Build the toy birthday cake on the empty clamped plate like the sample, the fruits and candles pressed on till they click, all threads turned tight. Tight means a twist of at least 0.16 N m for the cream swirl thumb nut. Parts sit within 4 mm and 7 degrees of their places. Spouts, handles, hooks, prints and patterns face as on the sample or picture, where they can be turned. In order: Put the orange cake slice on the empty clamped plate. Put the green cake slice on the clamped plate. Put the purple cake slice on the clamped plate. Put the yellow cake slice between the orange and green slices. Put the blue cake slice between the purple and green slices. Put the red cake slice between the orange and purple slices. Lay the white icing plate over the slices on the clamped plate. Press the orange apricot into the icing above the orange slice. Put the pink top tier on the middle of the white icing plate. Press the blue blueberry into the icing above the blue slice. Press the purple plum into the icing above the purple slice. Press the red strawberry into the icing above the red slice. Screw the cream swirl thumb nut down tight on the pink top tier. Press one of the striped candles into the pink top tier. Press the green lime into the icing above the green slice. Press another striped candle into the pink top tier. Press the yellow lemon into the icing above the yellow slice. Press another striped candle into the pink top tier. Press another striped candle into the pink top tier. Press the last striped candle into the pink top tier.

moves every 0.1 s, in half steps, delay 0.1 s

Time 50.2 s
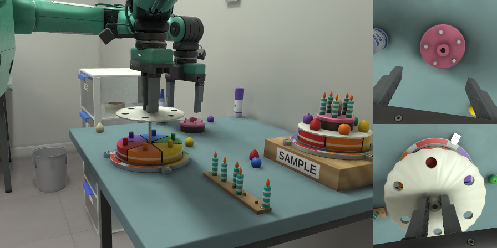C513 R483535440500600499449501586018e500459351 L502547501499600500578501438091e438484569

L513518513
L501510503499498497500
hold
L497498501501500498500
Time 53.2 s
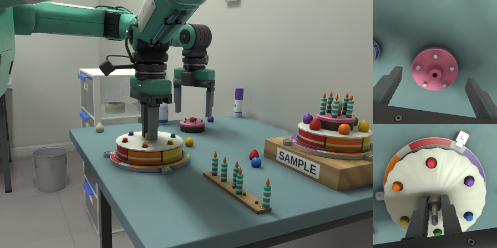C513 R482551440500600499448501586018e502467354 L507551506500600500586500448091e438486568

hold
R497500501500500500510
R497500501500500500508
R500498500
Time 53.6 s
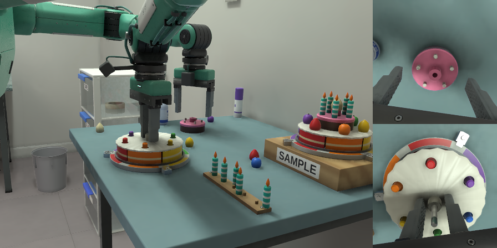C513 R482551440500600499448501586028e502467355 L507551506500600500586500448091e438486568

R504484500
R513470506501502498500
R543464518503508495500
R575468530504516493500
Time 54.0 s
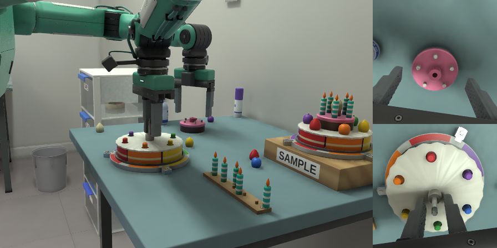C513 R485548441501600500449501586026e502466354 L507551506500600500586500448091e438486568

R602476540503520492500e504488519
R613486545504522490500e508494533
R618496545505522489500e510504537
R616502544505522489500e511512542
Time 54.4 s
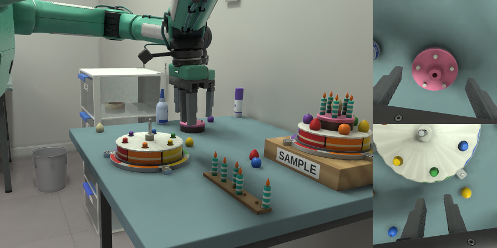C513 R506543450507600502463501593026e503464358 L507551506500600500586500448091e438486568

R617504542505522489500e511514550
R618508545503524488511e512516557
R618510545502524489500e511516566
R618510545502522489500
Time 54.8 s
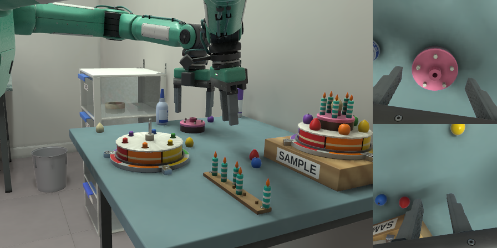C513 R531545459514599502479501598037e505466367 L507551506500600500586500448091e438486568

R619512544503522488500
R619514544501522487500
R616516541501522487500
R608518542500522488500
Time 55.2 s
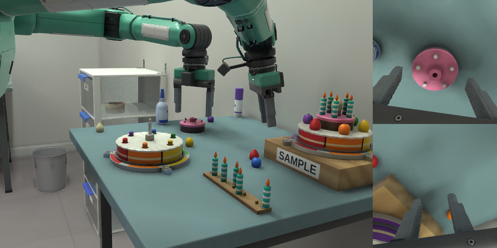C513 R557547468522598500494501600037e507471382 L507551506500600500586500448091e438486568

R589520534499518490500
R567522525501512491500
R535520512501506494500
R512518503
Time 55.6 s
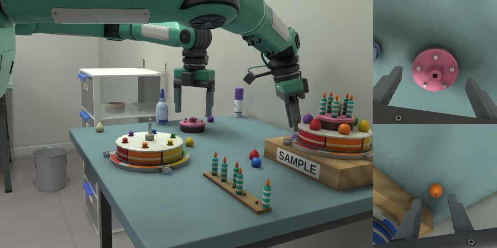C513 R574552474527596497506501600037e506478400 L507551506500600500586500448091e438486568

R500510500
hold
hold
hold
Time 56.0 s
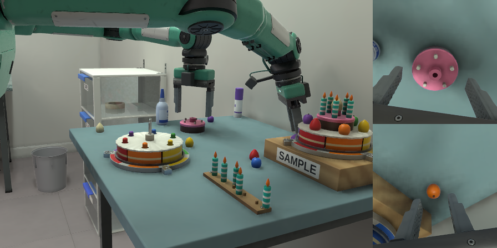C513 R575554474528596497506501600037e505480402 L507551506500600500586500448091e438486569

R498510499
R499522497
R498528499
R498524499
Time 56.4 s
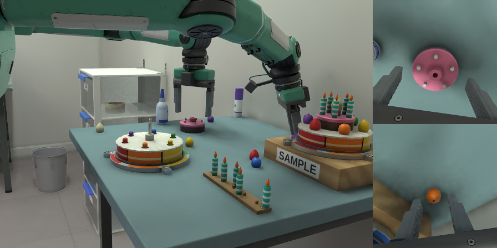C513 R575557474528596498506501600037e505482402 L507551506500600500586500448091e438486569

R497516498
R498510496501500498463
hold
R498500499500500500500
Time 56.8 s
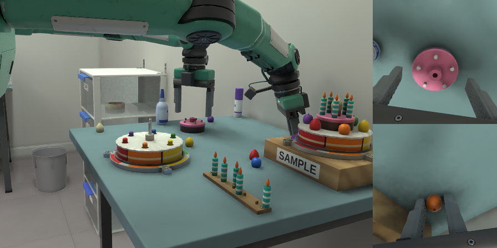C513 R575560474528596498506500600021e505484402 L507551506500600500586500448091e438486569

hold
R497496498
R492484495
R479468489500502500500
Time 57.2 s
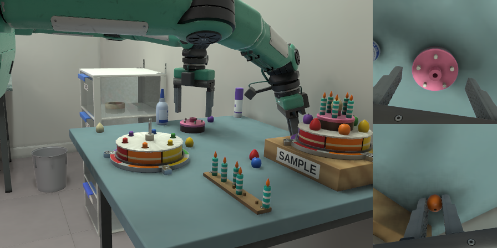C513 R575560474528596498506501600020e505484403 L507551506500600500586500448091e438486569

R449456473500506500500
R416452457500508500500
R394458443500508500500e504438411
R384464440499510502500e498444416
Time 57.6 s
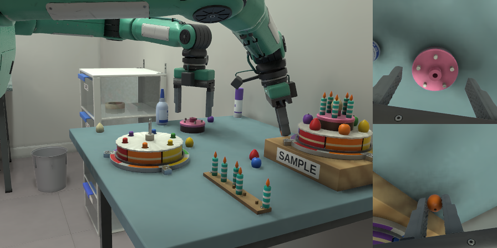C513 R563552468529596497510500599020e507476391 L507551506500600500586500448091e438486569

R381472438499510502500
R381476438499510502500
R381478438499510502500
R379478437499512502500
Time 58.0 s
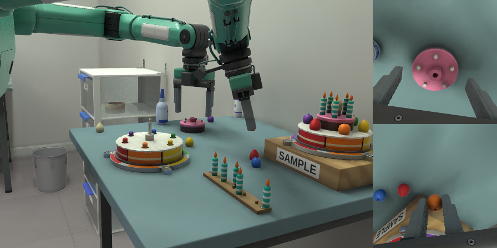C513 R538547455529596495517500599020e505465373 L507551506500600500586500448091e438486569

R378480435499512502500e486472444
R379480437499512502500
R378482438499510502500
R378486438499510502500
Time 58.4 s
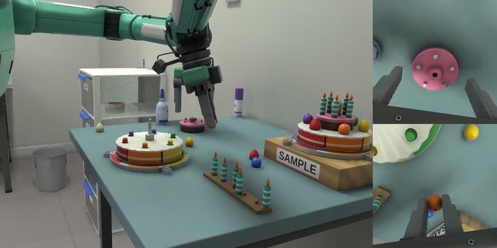C513 R514543442528596493525500597020e502459360 L507551506500600500586500448091e438486568

R379488437499510502500e486488465
R384490440499510502500e489488472
R400496449500510500500e493494481
R421504460500508500500
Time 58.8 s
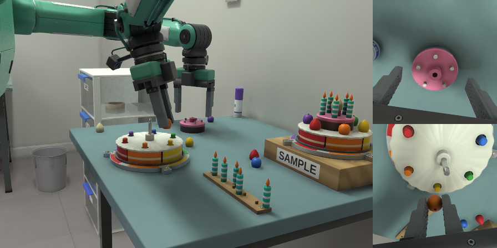C513 R489541430527596491531500595020e499456352 L507551506500600500586500448091e438486568

R455512477
R482514491499502502500
R494510499
R497504501
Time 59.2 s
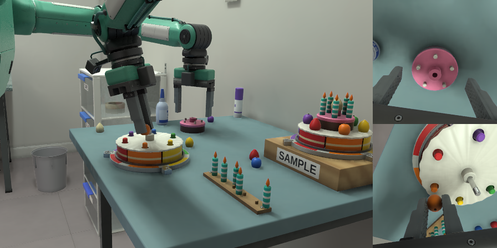C513 R482543426527596490534500594020e499458351 L507551506500600500586500448091e438486568

hold
hold
R499506502 L498508499
R500514500 L498518499
R500520500 L497528501
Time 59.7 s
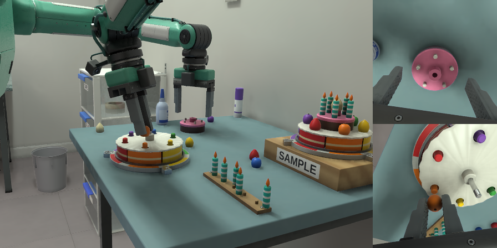C513 R481544426527596490534500594020e500458351 L507552506500600500586500448091e438486568

R498520499 L497528501
R497518501 L497528501
R497514501 L498522499
R498512499 L498514499
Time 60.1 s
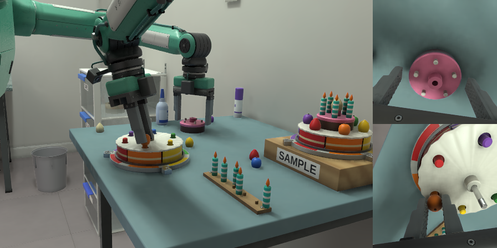C513 R482548426527596490534500594020e501461352 L506558506500600500586500448091e438489568

R498510499 L497506501
R498510499 L497502501
R497514501
hold
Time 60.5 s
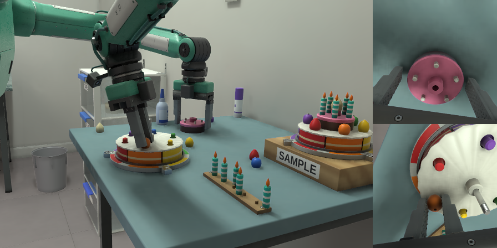C513 R482550426527596490534500594020e501463353 L506560506500600500586500448091e438491568

hold
R498514499
hold
R498510499
R498504499
R498500499499500502510 L500498500500500500460
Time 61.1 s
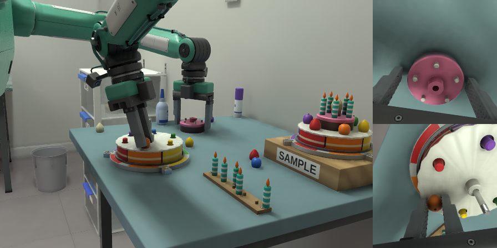C513 R482550426528596490534500594020e501463353 L506560506500600500586500448091e438491568

L498498499500500500460
L497496501500500500460
L497496501500500500490
R497488501 L497498501500500500490
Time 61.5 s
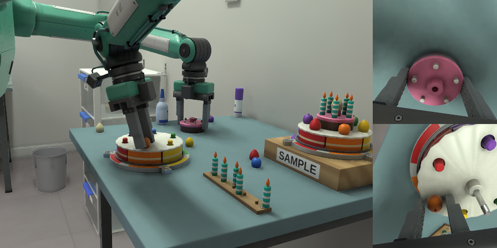C513 R482550426527596489534501594030e501463353 L506560506500600500586500448073e438491568

R500474500e494480494 L498498499500500500490
R515464502502506501500e491476485
R537460502504516505500e485478472
R563470504504528509500
